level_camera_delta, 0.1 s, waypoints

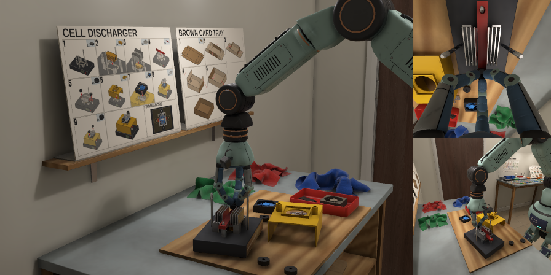R 66 396 1197, -1 100 0, -67 0 74, 9, tips 0 -13 147, 11 4 146, -10 6 146. Base. Camera 495, 0 20 98, 100 1 0

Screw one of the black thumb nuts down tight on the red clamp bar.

R500510500500587499505t500501500i500507502m497500502 B500500500
